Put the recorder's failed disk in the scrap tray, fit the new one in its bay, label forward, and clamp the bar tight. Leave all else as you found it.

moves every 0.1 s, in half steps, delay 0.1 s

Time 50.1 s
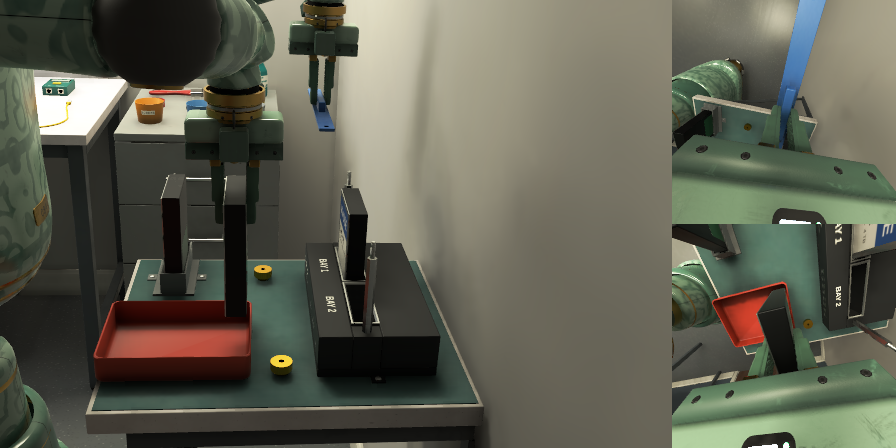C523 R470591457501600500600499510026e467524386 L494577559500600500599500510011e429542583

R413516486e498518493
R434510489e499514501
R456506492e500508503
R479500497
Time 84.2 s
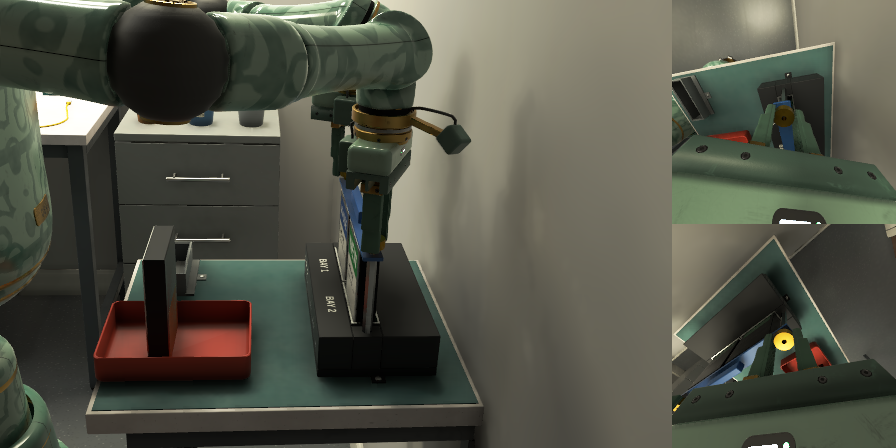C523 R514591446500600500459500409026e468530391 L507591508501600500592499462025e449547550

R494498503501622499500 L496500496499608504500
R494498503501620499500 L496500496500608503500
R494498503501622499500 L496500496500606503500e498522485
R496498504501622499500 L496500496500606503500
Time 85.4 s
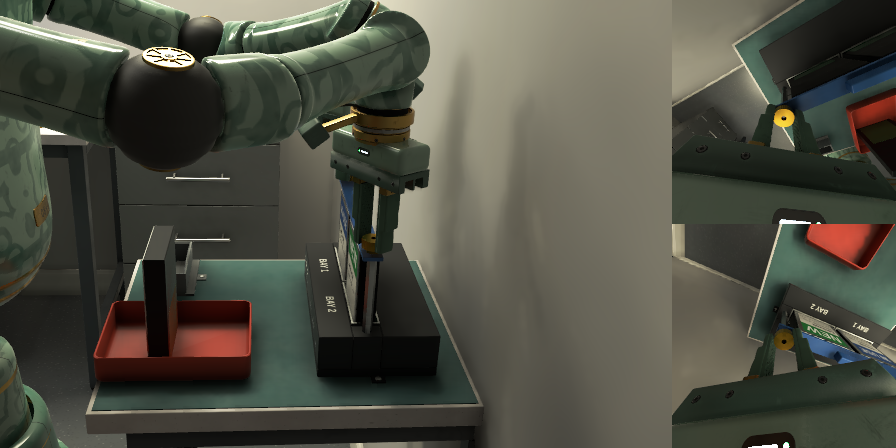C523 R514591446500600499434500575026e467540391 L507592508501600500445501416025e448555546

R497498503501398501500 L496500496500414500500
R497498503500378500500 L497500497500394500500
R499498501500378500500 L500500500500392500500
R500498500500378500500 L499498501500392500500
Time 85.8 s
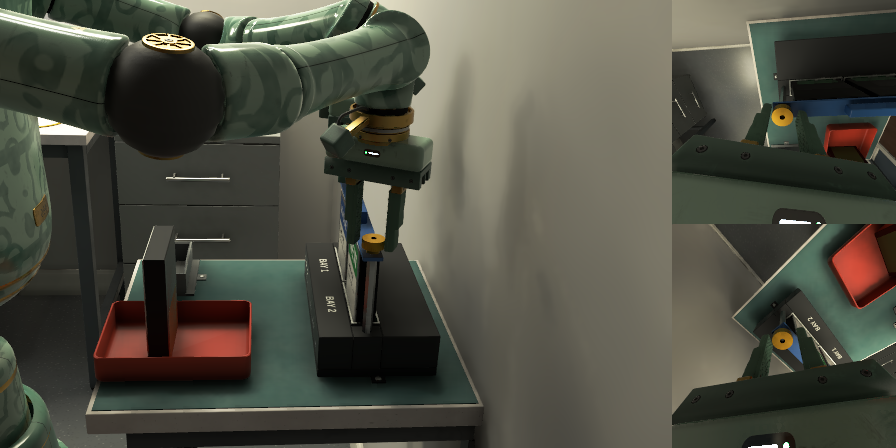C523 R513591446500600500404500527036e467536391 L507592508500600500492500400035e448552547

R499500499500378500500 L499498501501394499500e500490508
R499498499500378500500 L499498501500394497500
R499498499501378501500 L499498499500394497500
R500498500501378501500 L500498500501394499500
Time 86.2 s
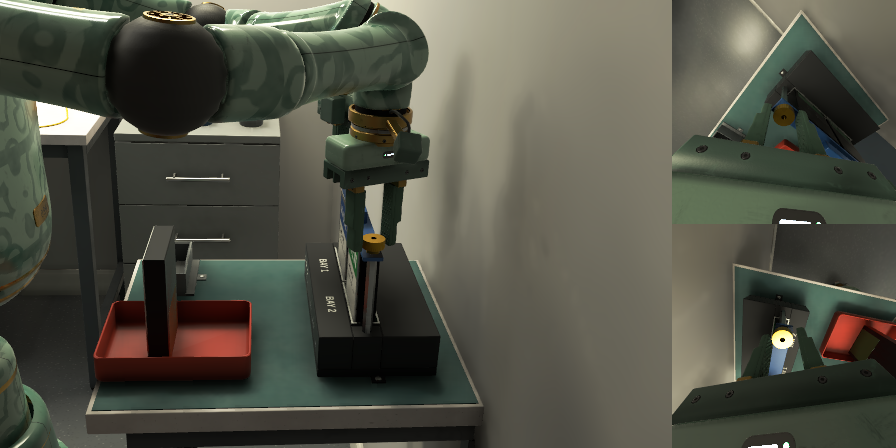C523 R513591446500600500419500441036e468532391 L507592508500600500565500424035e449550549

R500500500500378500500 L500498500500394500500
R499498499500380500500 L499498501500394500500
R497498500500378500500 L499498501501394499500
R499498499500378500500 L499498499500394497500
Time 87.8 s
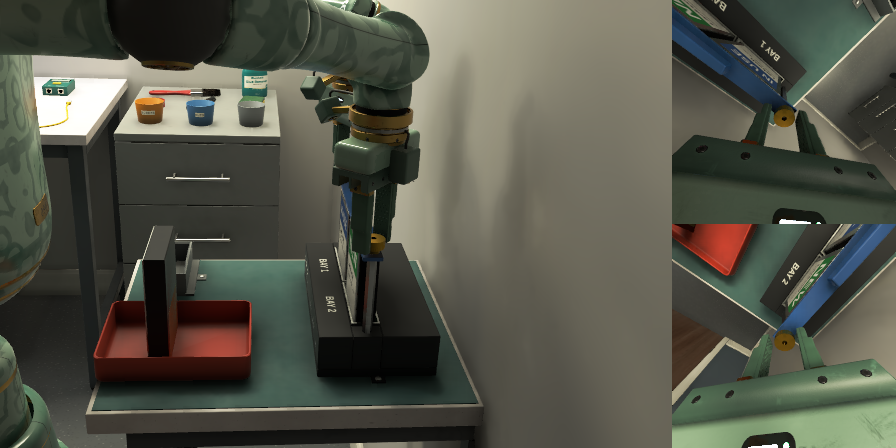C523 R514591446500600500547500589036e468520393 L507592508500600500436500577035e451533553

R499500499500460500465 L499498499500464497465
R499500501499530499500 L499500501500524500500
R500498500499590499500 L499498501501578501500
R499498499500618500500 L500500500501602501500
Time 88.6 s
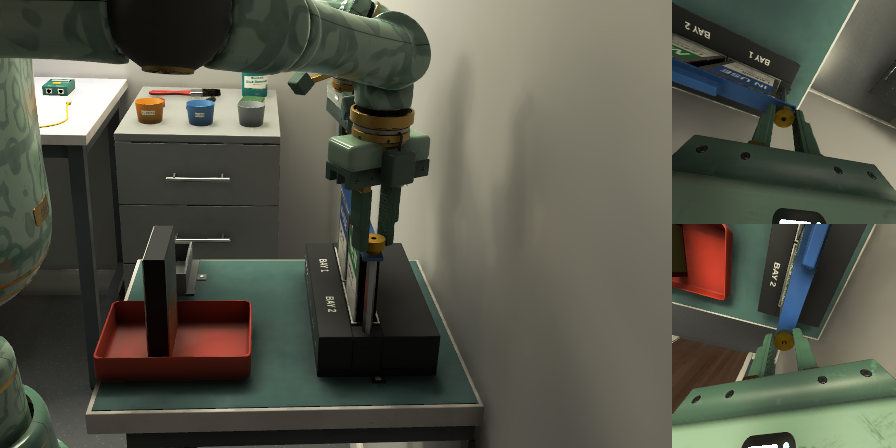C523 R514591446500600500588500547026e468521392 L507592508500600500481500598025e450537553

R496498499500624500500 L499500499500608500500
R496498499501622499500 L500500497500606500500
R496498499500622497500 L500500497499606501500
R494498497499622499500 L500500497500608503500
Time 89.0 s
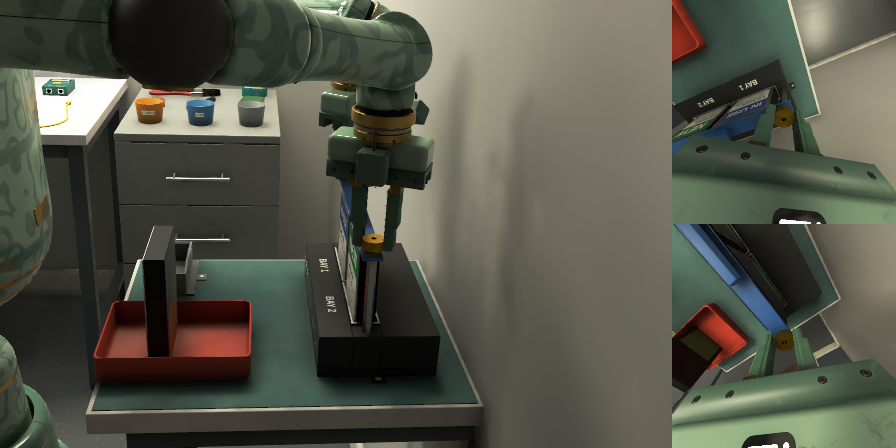C523 R514591446500600500592500460026e468524392 L507592508500600500556500583025e450540553

R493498499500622500500 L498500496499608501500
R493498499500622500500 L498500496499608501500
R492498500500622500500 L498500496499608501500
R492498500500622500500 L497500494499608501500
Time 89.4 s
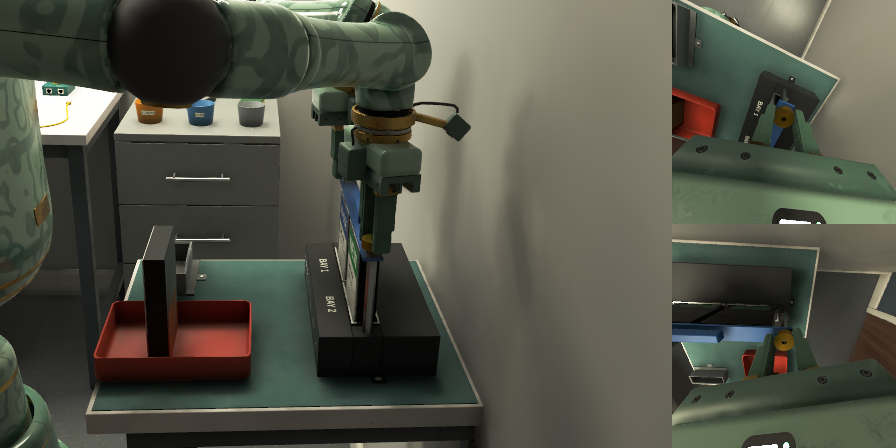C523 R514591446501600500526500403026e468527391 L507592508500600500598500520025e449544551

R493498502500622500500 L497500494499608501500
R493498502501622501500 L497500494497608503500e498524487
R492498503501620501500 L495500493499606504500
R492498503501622501500 L495500493500608503500
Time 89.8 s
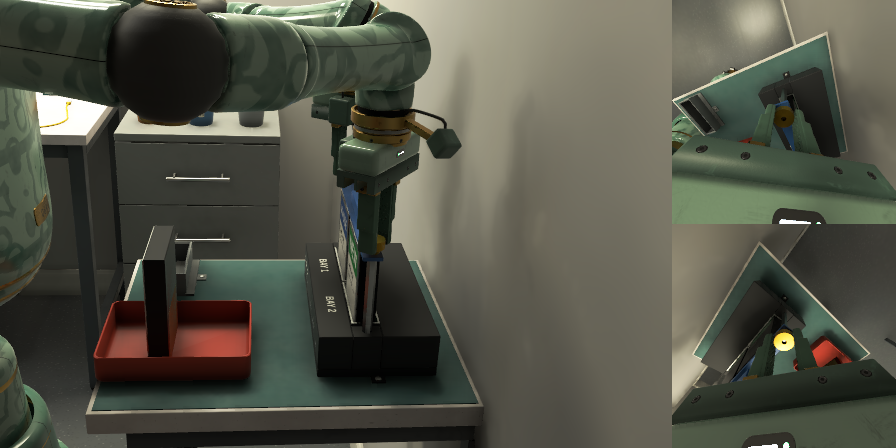C523 R514591446501600499440500420026e468530391 L507592508501600500583499444025e449548550

R493498505503622500500 L494500495499608501500
R493498505501622499500 L494500495500608503500
R495498506501622499500e497528503 L494500495499608504500
R496498504501622499500e496530504 L494500495499608504500
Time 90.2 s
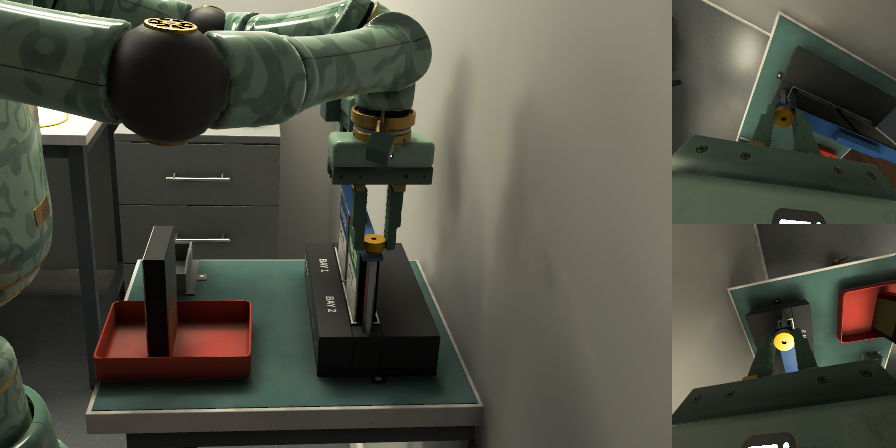C523 R514591445500600499400500497026e467534391 L507592508501600500520500402025e448551548

R496498504501614499500 L494500495500602503500
R496498504501582499500 L494500495499576501500
R497498506501538499510 L493500496500538503510
R497498506501470499509 L494500497499478501500
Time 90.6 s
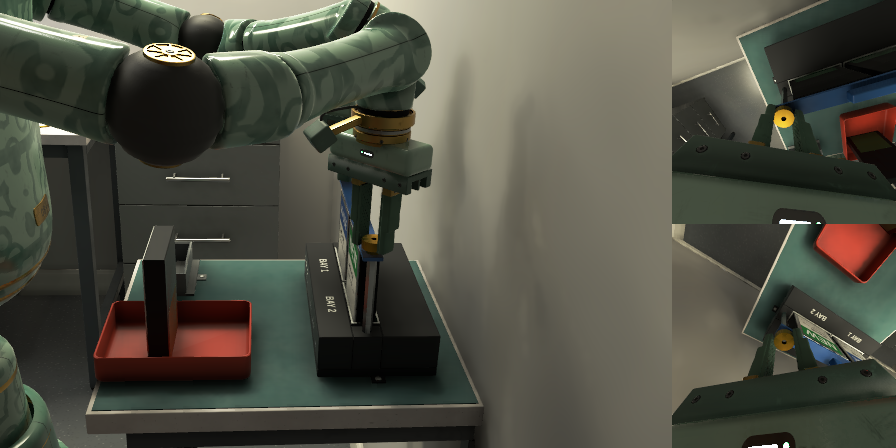C523 R514591445499600499427500569026e467539391 L507592508501600500454500411025e448554546

R499498501501412499500 L497500500500424500500
R499498499500384500500 L500498500500400500500e503490506
R500498500500378500500 L499500499501396499500
R500500500500378500500 L499498499501394499500
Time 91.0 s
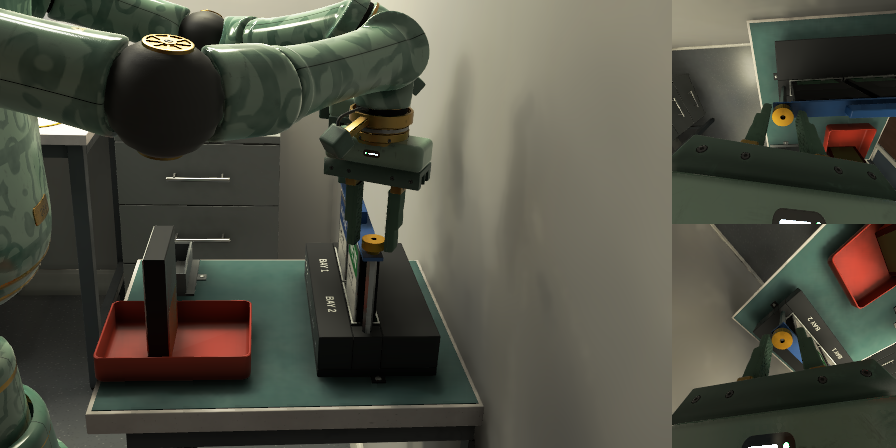C523 R513591446500600500404500527035e467537391 L507592508500600500492500400035e448553547

R499498499500378500500 L499498501501392499500
R499498499501378501500 L499500501500392500500
R499498499501378501500 L500498500499394499500
R500498500500378500500 L500498500500396497500
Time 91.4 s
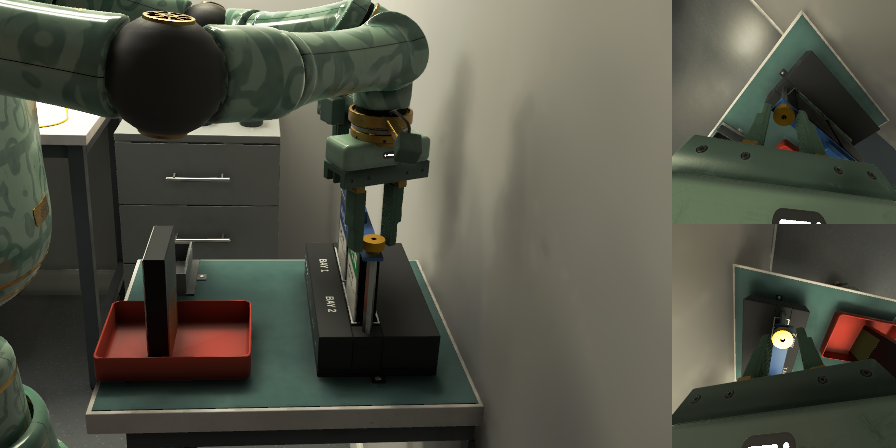C523 R513591446500600500419500441035e468532391 L507592508500600500565500424035e449549549

R499498501500378500500 L499498501501394499500
R499498501500378500500 L499498501500394500500
R499500499500378500500 L500498500500394500500
R499500499500378500500 L499500499501394499500
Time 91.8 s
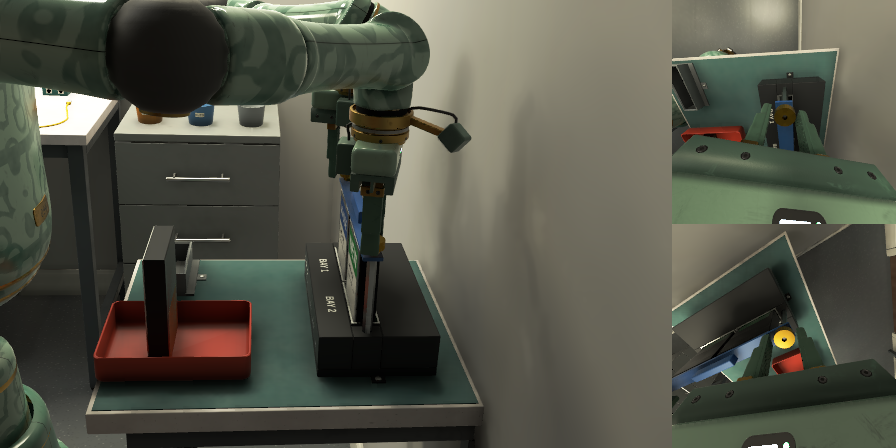C523 R514591446500600500496500400035e468528391 L507592508500600500600500492035e449545551

R499498499499378501500 L497498500501394499500
R500498500499378501500 L499498501500394497500e500490506
R499498501501380501500 L500498500500394497500
R499498501501378501500 L500500500499394499500
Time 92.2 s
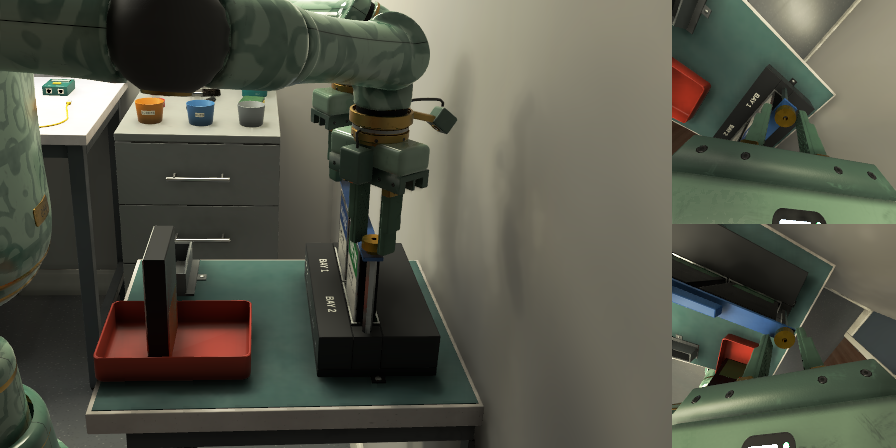C523 R514591446500600499576500435035e468524392 L507592508500600500576500564035e450542552

R499500499500378500500 L500498500499394499500
R500498500500378500500 L499498501500394500500
R499498499500378500500 L499498501501394499500
R499498499499378501500e499498499 L499498499501394499500
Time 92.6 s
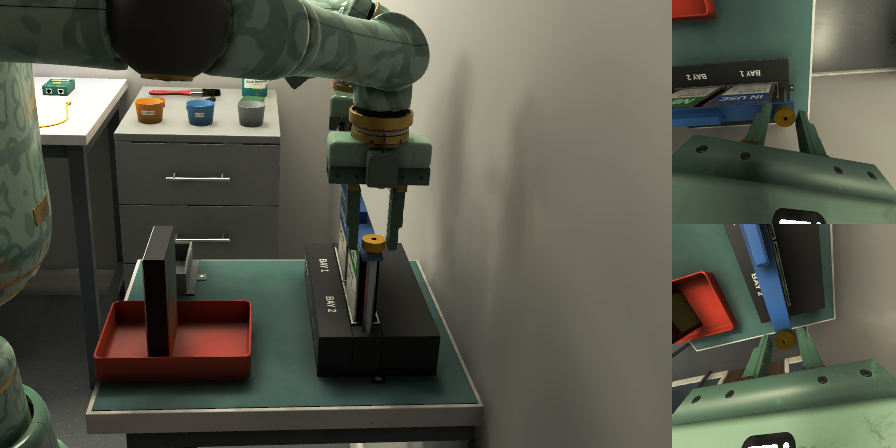C523 R514591446500600500598500519035e468522392 L507592508500600500509500600035e450538553

R499498499499380501500 L499498499499394499500
R499500501500378503500 L500498500499394499500
R500500500501384501500 L499498501500400497500
R500498500500416500500 L497498500501426499500
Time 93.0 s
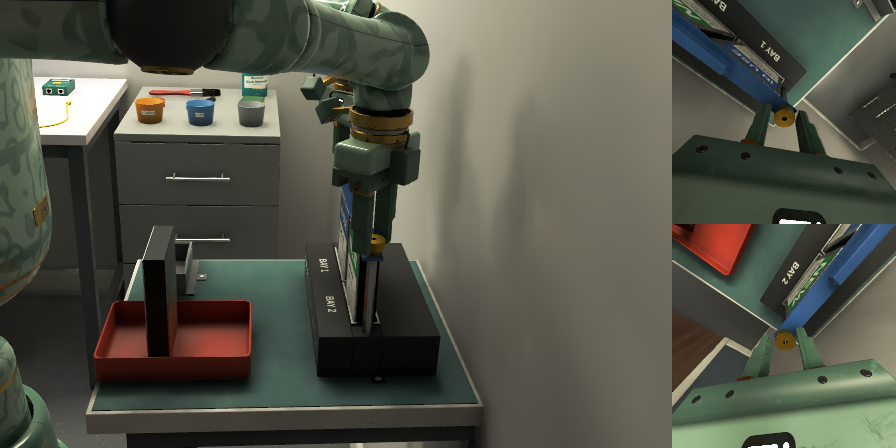C523 R514591446500600500547500588035e468521392 L507592508500600500436500577035e451534553

R499498499500452500500 L499498499500456500500
R497498500500480500500 L500498500500482500500
hold
L499500499500500500500
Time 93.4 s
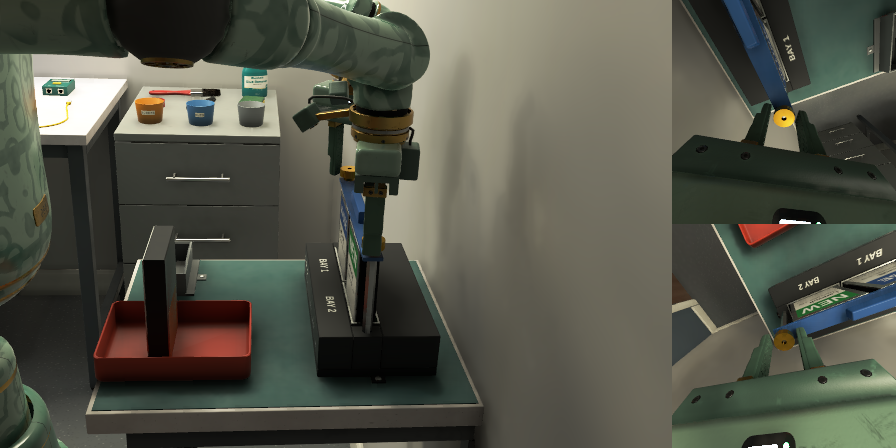C523 R514591446500600500506500600035e468520392 L507592508500600500412500547035e451532553

hold
R499500499500508500465 L499498499500508500465
R500500500500550500500 L499498501500544500500
R500500500500596500500 L499500501499582501500
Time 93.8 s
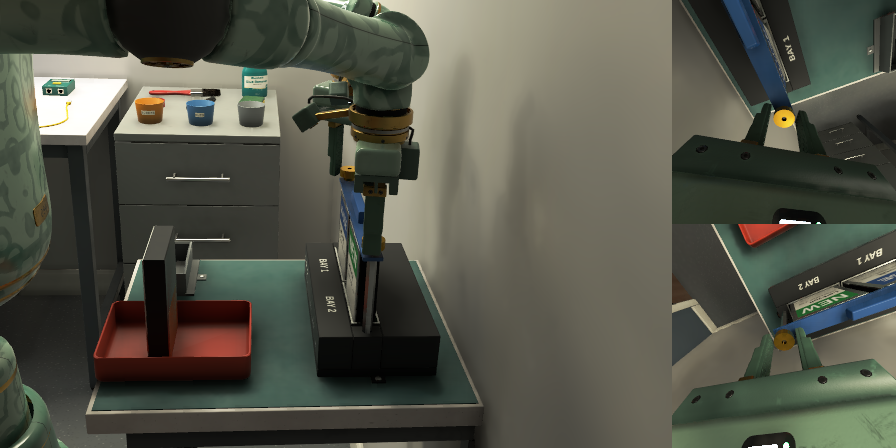C523 R514591446500600500508500600026e468520392 L507592508500600500413500549026e451532553

R500500500500618500500 L500500500499602501500
R499500499500622500500 L500500500499606501500
R499500499500622500500 L500500500500606500500
R499500499499622499500 L499500499501606501500
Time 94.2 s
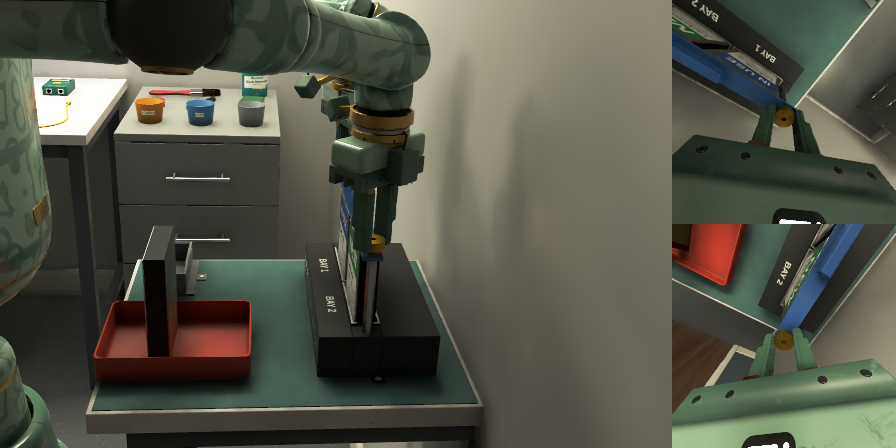C523 R514591446500600500576500565026e468521392 L507592508500600500463500593025e450536553

R497500497499622499500 L499500499501606501500
R497500497500622497500 L499500499500606503500
R496500499501622499500 L499500499500606503500
R496500499500622500500 L500500497500606500500
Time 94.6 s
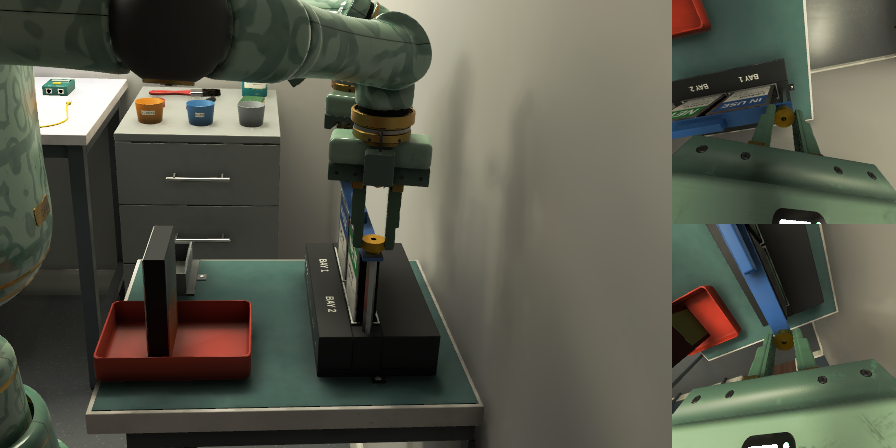C523 R514591446500600500598500481026e468523392 L507592508500600500539500592025e450540553

R494500497500622500500 L498500496500606500500
R493500499500622500500 L498500496499606501500
R493500499500622500500 L498500496500606503500
R492500500499622501500 L498500496499606501500
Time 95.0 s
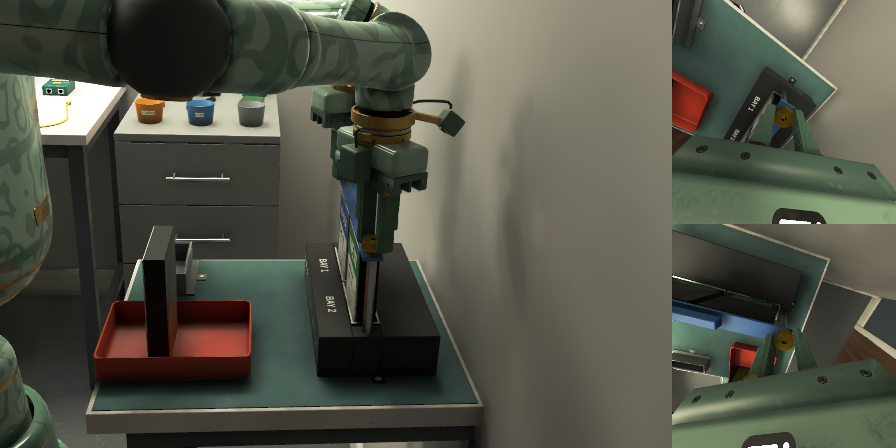C523 R514591446501600500546500411026e468526391 L507592508500600500593500538025e449543552

R492500500499622501500 L497500494499606501500e497524489
R493500502501620501500e499524499 L497500494499606501500
R493500502501620501500 L497500494499606501500
R492500503500622500500 L495500493500606503500
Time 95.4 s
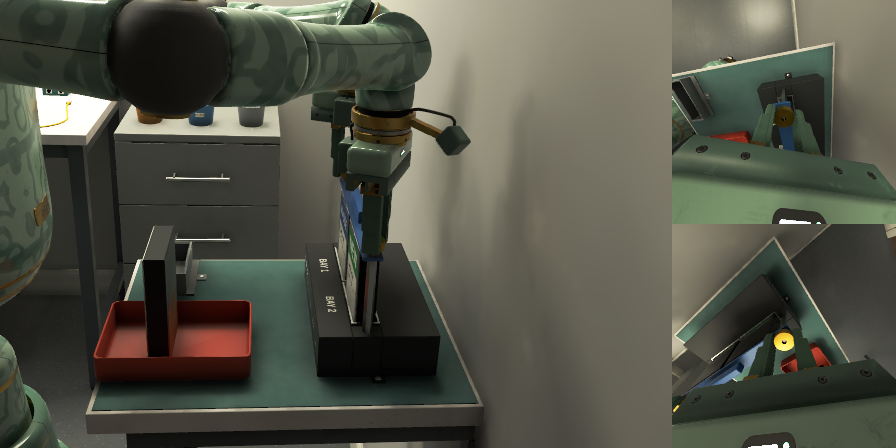C523 R514591446501600500459500409026e468530391 L507592508501600500592499462025e449547550

R493500505500622500500 L495500493499608504500
R493500505503622500500 L494500495499608504500
R493500505503620500500 L494500495500606503500
R495500506501620499500 L494500495500606503500
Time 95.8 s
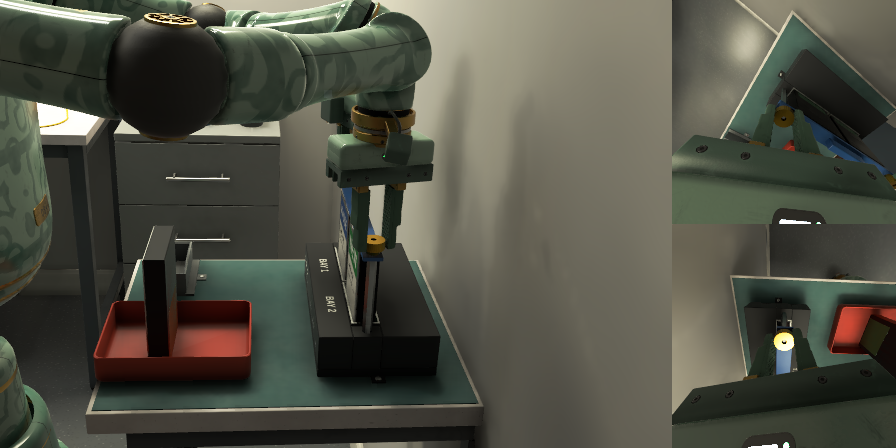C523 R514591445500600499403500475026e467533391 L507592508501600500538500408025e448551549

R496498504501622499500 L494500495500606503500
R496498504501616499500 L494500495500602503500e499518483
R496498504501582499500 L494500495500576503500
R497498506501538499510 L494500495500538503510
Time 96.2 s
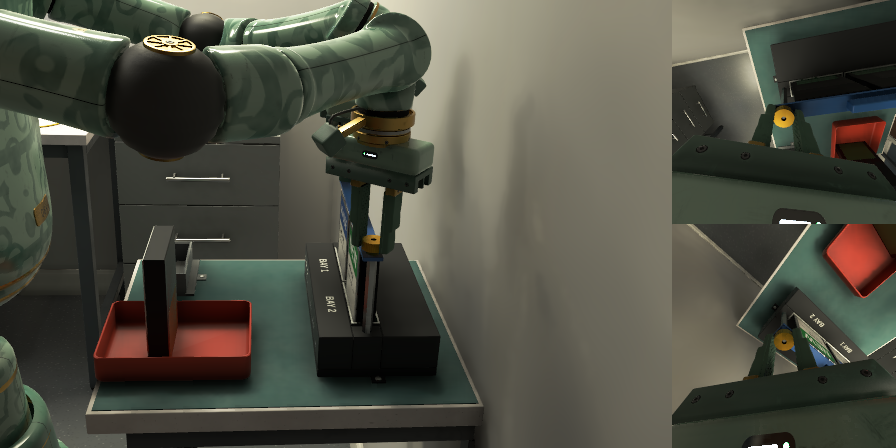C523 R514591445499600500419500559026e467538391 L507592508501600500463500407025e448554546

R497498506501470499500 L494500497500476503500
R499500501501410499500 L496500499500422500500
R500498500500382500500 L500500500501398499500
R499500499500378500500 L500500500501394499500
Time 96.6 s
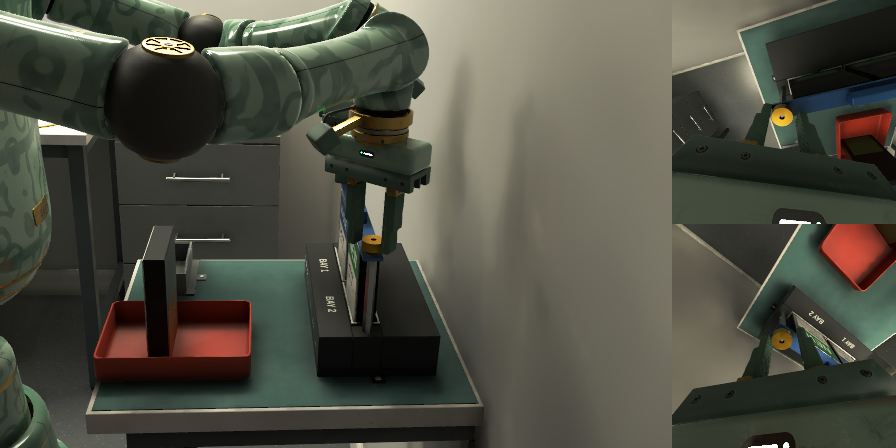C523 R514591446500600500412500547036e467537391 L507592508500600500473500404035e448554547

R500498500500378500500 L499498501500394500500
R499498499500378500500 L499496501499394499500
R499498501500378500500 L499498501501394499500
R500498500500378500500 L500498500501394499500
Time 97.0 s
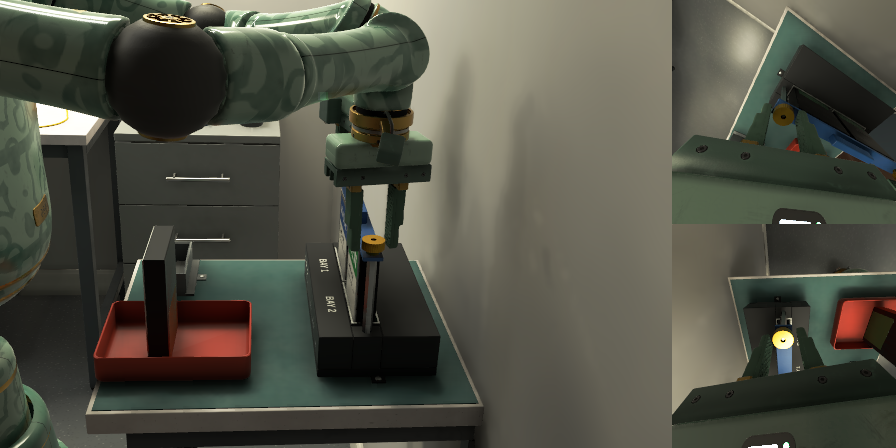C523 R514591446500600500408500460036e468532391 L507592508500600500549500413035e448550549

R499500499499380501500 L499500499501394499500e502490504
R499498499499380501500 L499498499499394499500
R497498500501378501500 L499498501499394499500
R500498500501378501500 L499498501501394499500
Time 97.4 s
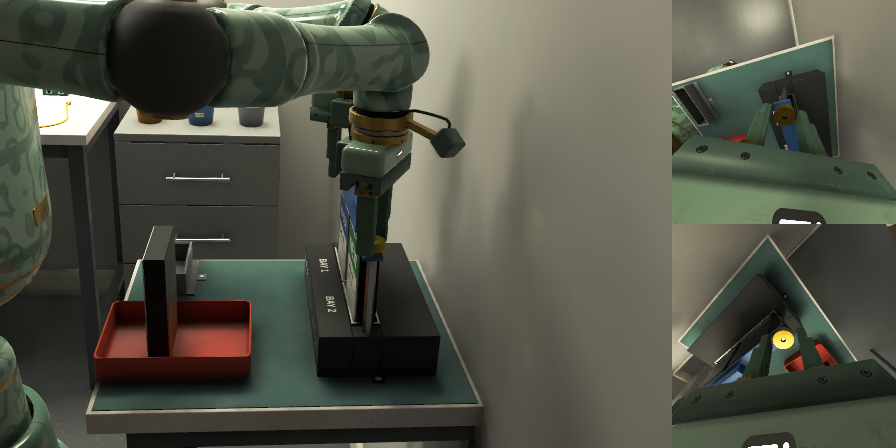C523 R514591446500600500473500404036e468528391 L507592507500600500596500472035e449547550

R500500500500378500500e502492504 L500498500501394499500
R500498500500378500500 L499500499500394500500
R497500500500378500500 L500498500499394499500
R497498500500378500500 L499498501500394497500
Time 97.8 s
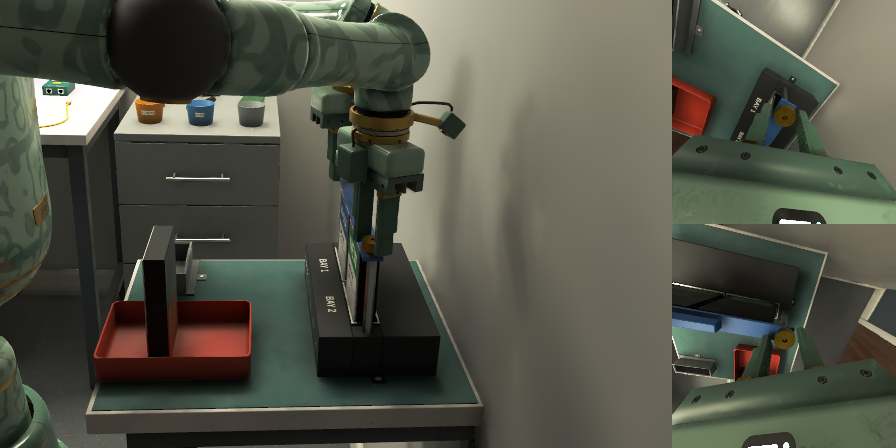C523 R514591446500600500559500419036e468526391 L507592508500600500588500548035e450543551

R499498499500378500500 L499498501501394499500
R500498500500378503500 L499500501500394500500
R500500500500378503500 L500498500499394499500
R500498500500378500500 L500498500500394497500
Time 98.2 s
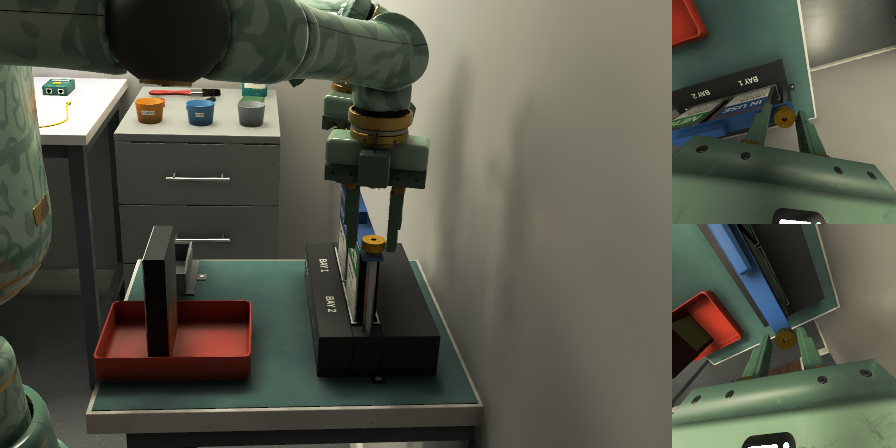C523 R513591446500600500600500496036e468523392 L507592508500600500528500596035e450539552

R497498500500378500500 L499498499501394499500
R499500499500378500500 L499498499500394500500
R500498500501378501500 L500498500499394499500
R500498500499386501500 L499498501500400497500
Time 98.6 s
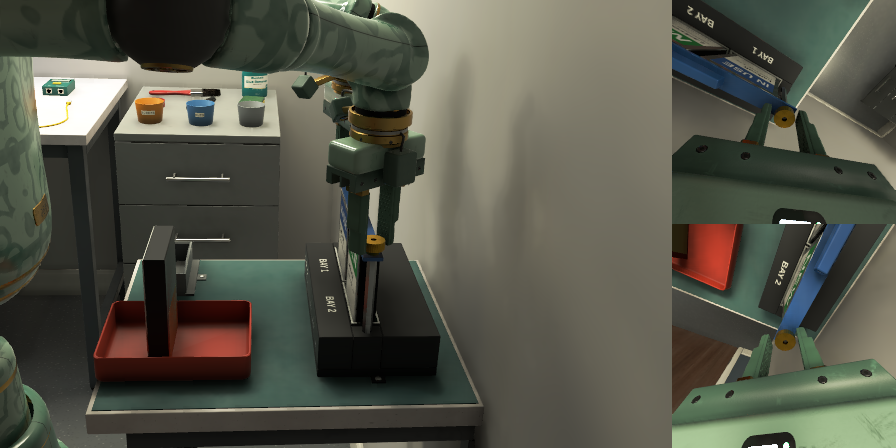C523 R513591446500600500565500576036e468520392 L507592508500600500452500588035e451535553

R497498500499418501500 L499498501501426499500
R499500499500462500465 L499498499500464500465
R500498500500530500500 L499498499499524501500
R500498500500588500500 L499498499499578501500
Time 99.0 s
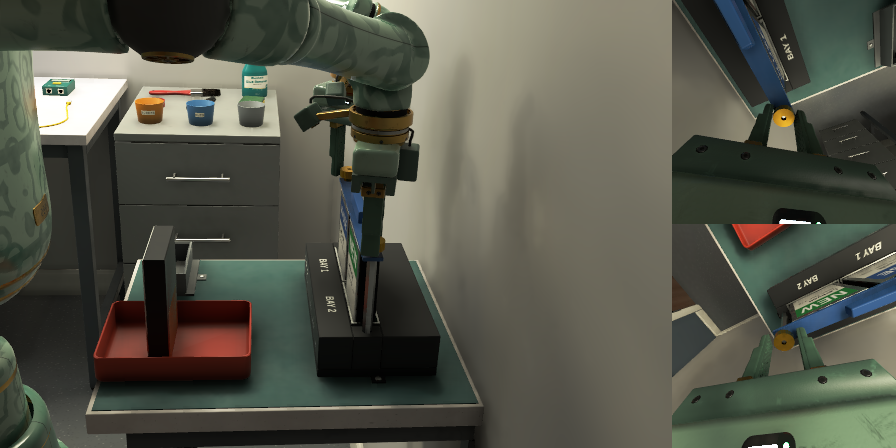C523 R514591446500600500511500599027e468519393 L507592508500600500414500551026e451532553

R500498500501616499500 L499498499499602501500
R499498499500622497500e500516492 L499498499499606501500
R499498499499622499500 L497498497499606501500
R499498499500622500500 L497500497500606503500
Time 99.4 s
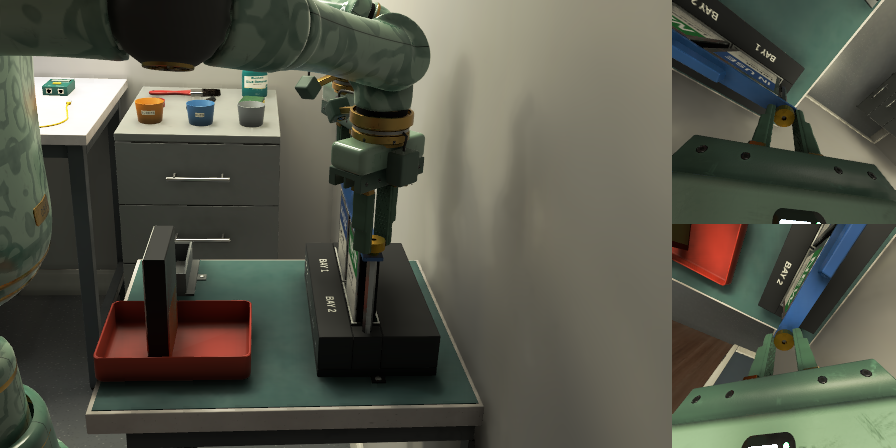C523 R514591446500600500576500565026e468521392 L507592508500600500463500593025e450536553

R497498497501622499500 L497500497500606503500
R496498499501622499500 L497500497500606503500
R496498499500622500500 L497500497500606500500
R496498499500624500500 L497500497500606500500
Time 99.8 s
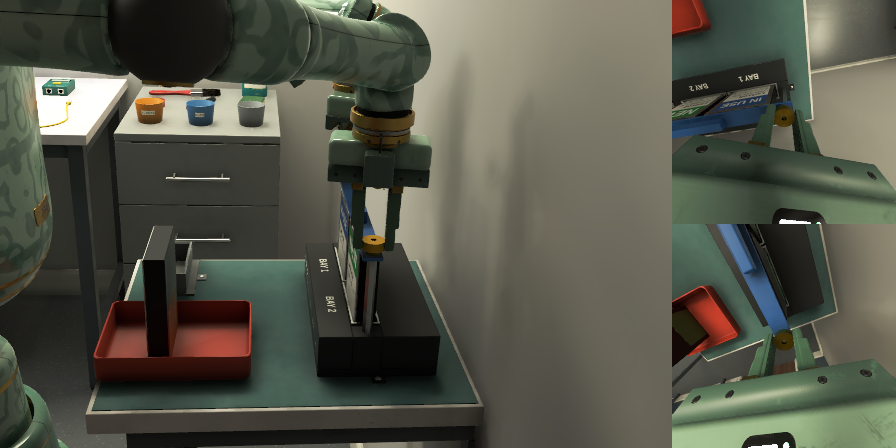C523 R514591446500600500598500482026e468524392 L507592508500600500539500592025e450539552

R496498499500622500500 L497500497499606501500
R493498499500622500500 L497500497500608503500e497524492
R493498499500622500500 L497500497500606503500
R493498499500622500500 L497500497499606501500
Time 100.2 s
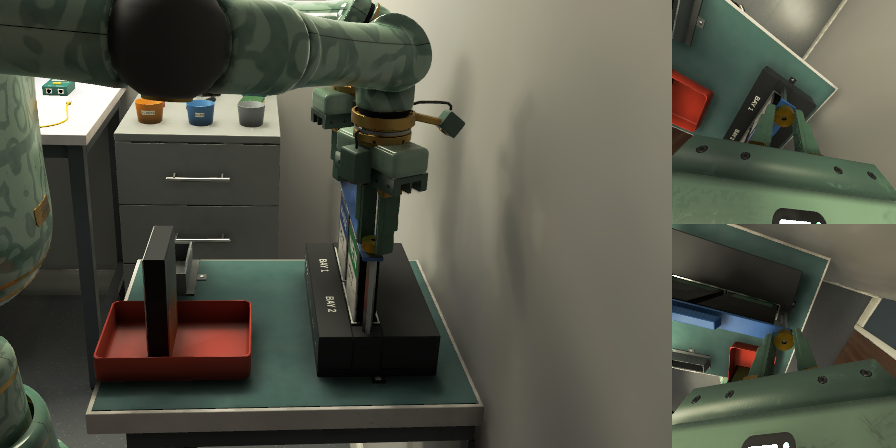C523 R514591446501600500547500411026e468526391 L507592508500600500593500538025e450544552

R493498502500622500500 L497500497499606501500
R493498502500624500500 L497500497499606501500
R493498502500624500500 L497500497500606503500
R496498502501624501500 L496500496500608503500
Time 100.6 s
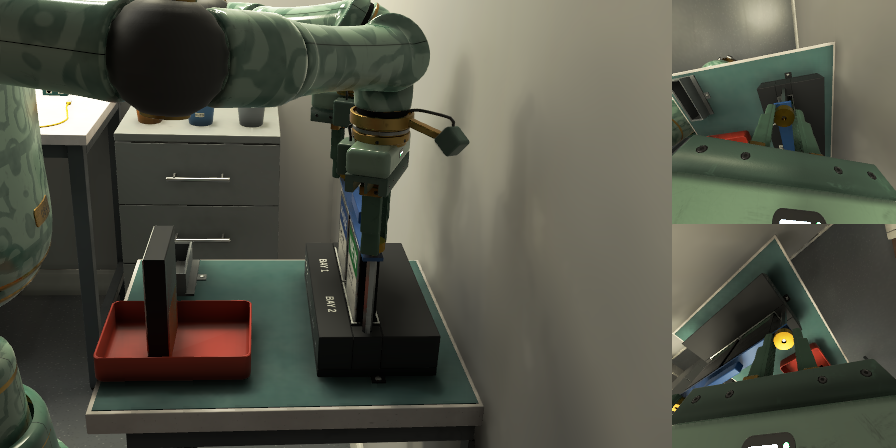C523 R514591446501600500460500408026e468529390 L507592508501600500592499462025e449547550

R497500500501626501500 L496500496500608503500
R499500499500626500500 L496500496499606504500
R499500499500624500500e497526503 L496500496500606503500
R496500499500624500500 L496500496500608503500e496520483
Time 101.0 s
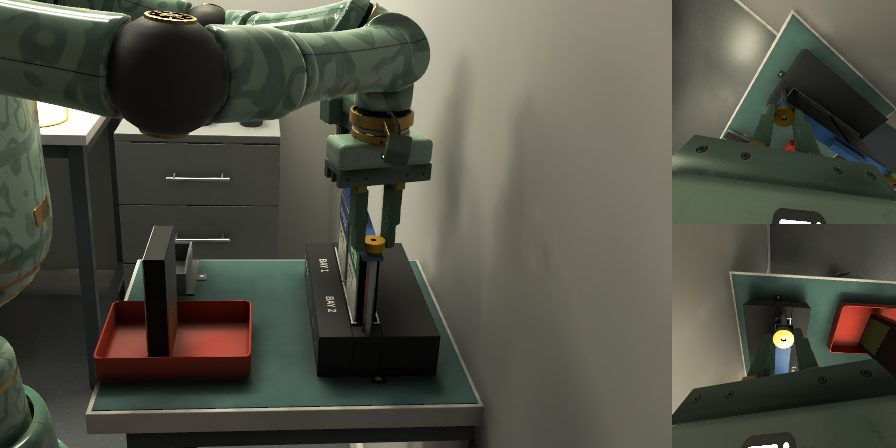C523 R514591446500600500404500474027e468533391 L507592508501600500539499408025e448551549

R496500499500624500500 L496500496500608503500
R494500500500620500500 L496500496500602503500
R494500500500586500500 L496500496500574503500
R494500500500550500500 L496500496500544500500
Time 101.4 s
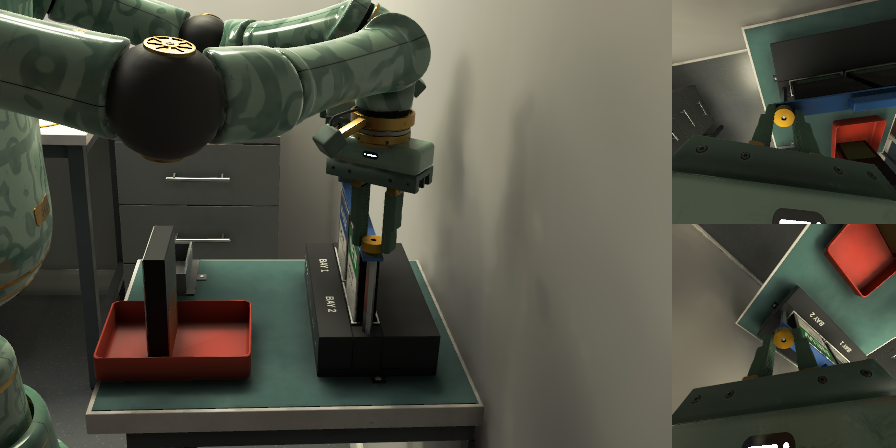C523 R514591446500600500419500558027e467538391 L507592508500600500463500407025e448554546

R496500502500522500500 L497500494500520500500
hold
hold
R496500502501448501510 L496500496500450500510
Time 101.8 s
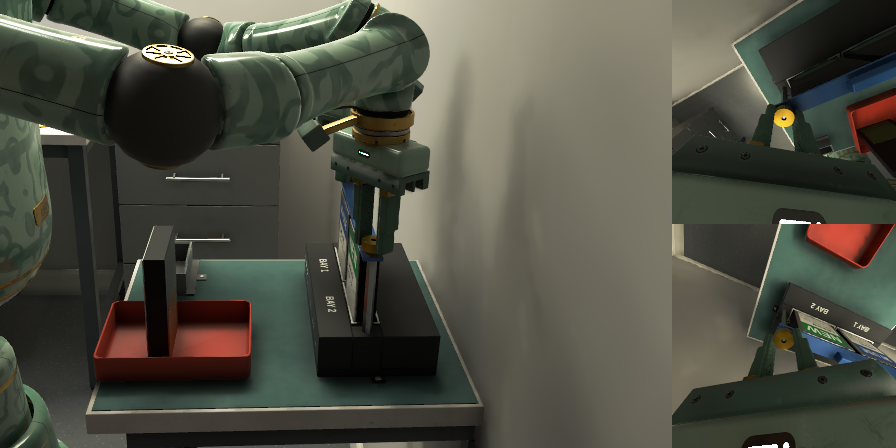C523 R514591446501600500434501575026e467539391 L507592508500600500445500416025e448555546

R496500502500398503500 L496500496500400500500
R497498500499378501500 L499498499501380499500
R499498501500378500500 L500498500501378499500
R499498501500378500500 L499498501501378499500
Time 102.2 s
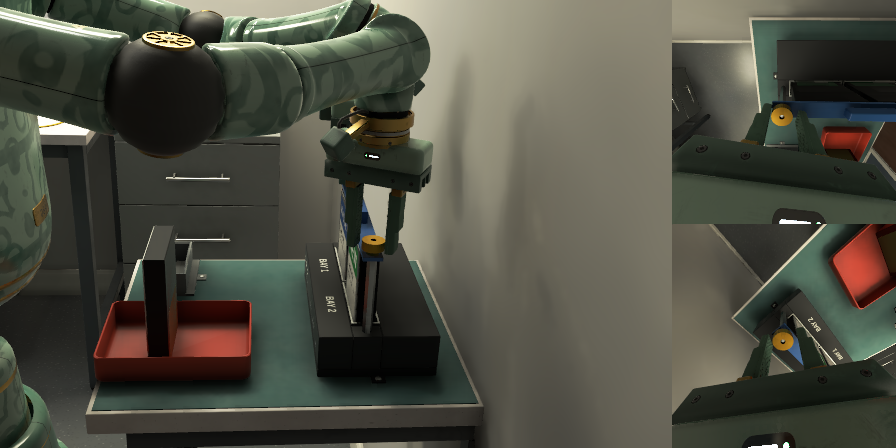C523 R514591446500600500404500527036e467536391 L507592507500600500499500400035e448552547

R499498499500378500500 L499500501501378499500e502486510
R499498499500378500500 L500498500500378497500
R499498499500378500500 L500500500500378497500
R500498500501378501500 L499498501501378499500
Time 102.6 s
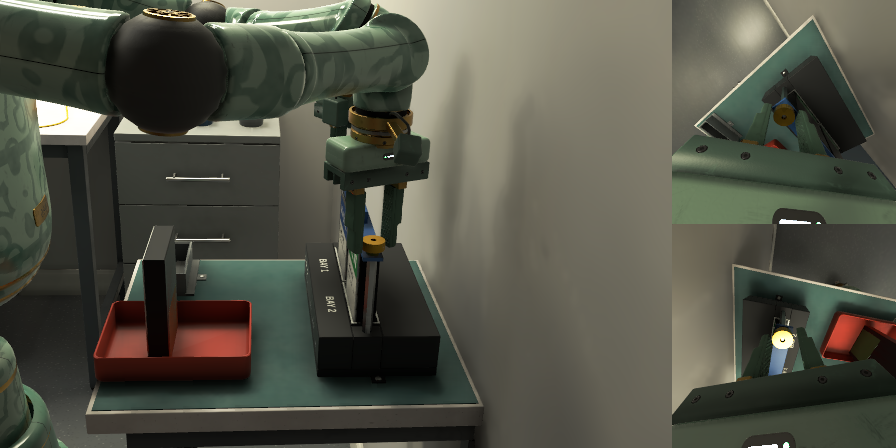C523 R514591446500600500419500441036e468532391 L507592508500600500578500437035e449549549

R500498500501378501500 L499498501500378500500
R499500499500378500500 L500498500499378499500
R497500500500378500500 L499498499500378497500
R499500501500380500500 L497498500501378499500
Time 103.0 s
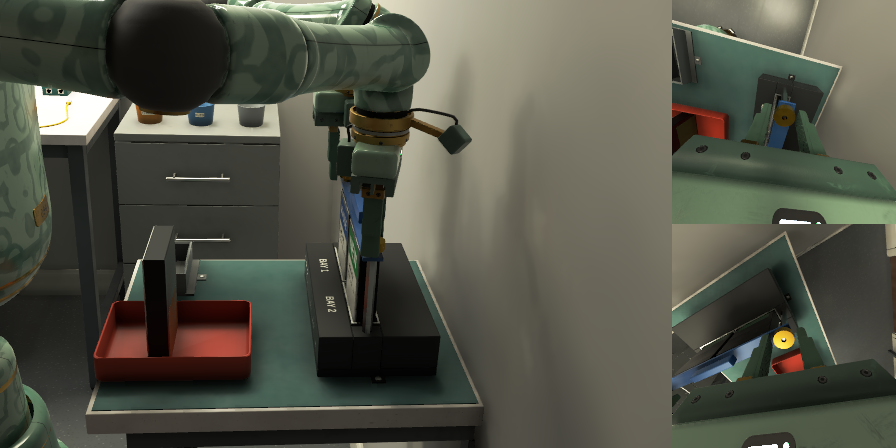C523 R514591446500600500496500400036e468528391 L507592508500600500597500522035e449544551

R500498500500378500500 L499498501500378500500
R499498499499378501500 L501498501499378499500
R499498499499378501500 L500498500500378497500e502486504
R500498500500378500500 L499498501501378499500
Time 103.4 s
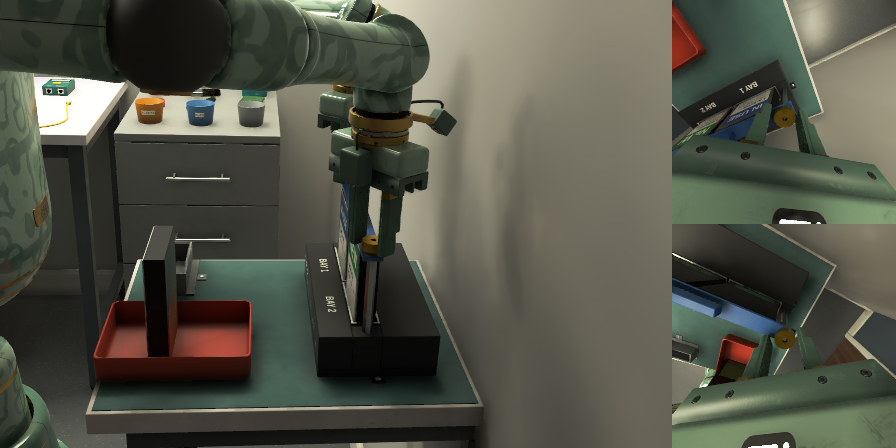C523 R514591446500600500576500435036e468524392 L507592508500600500543500590035e450540552

R500498500501384501500 L497498500501384499500
R497498500501416501500 L499498499499416499500
R497500500500462500465 L499500499499462499465
R500500500500530500500 L500498500500530500500
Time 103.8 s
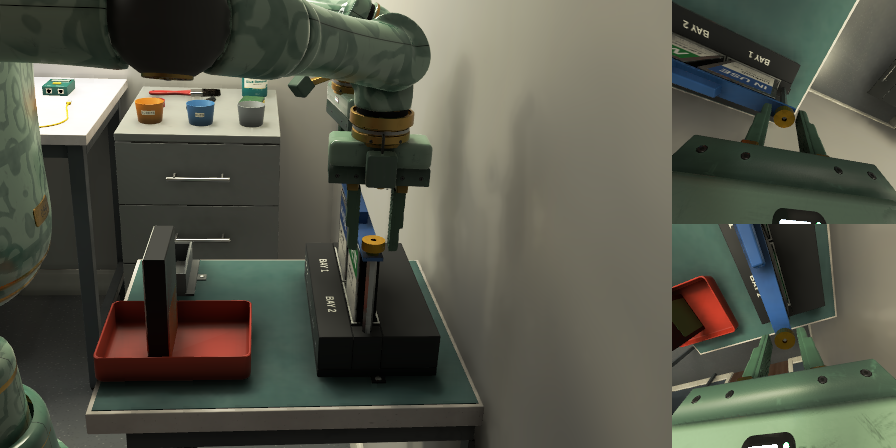C523 R514591446500600500600500508036e468522392 L507592508500600500466500594035e450536553

R494500500500590500500e500516497 L500498500501590501500
R496500499500618500500 L499498499499618501500
R496500499500624500500 L499498499499622501500
R494500500500626500500 L499498499499624501500
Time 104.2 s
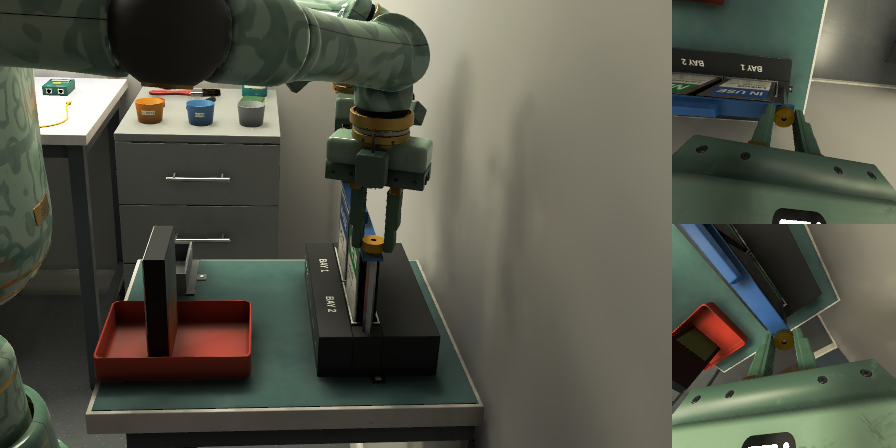C523 R514591446501600500592499461026e468524392 L507592508500600500514500599026e450539553

R494500500500628500500 L497498497500624503500
R496500502500626500500 L497498497500624503500
R496500502500626500500 L497498497499624501500
R496498502501626499500 L497498497499626501500
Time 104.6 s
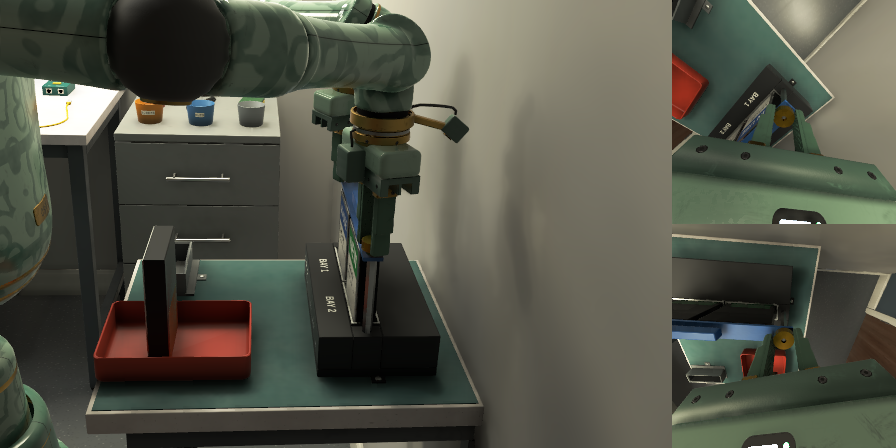C523 R514591446500600500527500404027e468527391 L507592508500600500586500551026e450543552

R496498502501624499500 L497498497499626501500
R499498501500626500500 L496500496499626501500e497526489
R500500500500624500500 L497500497500624503500
R499500499499626499500 L497500497500624503500
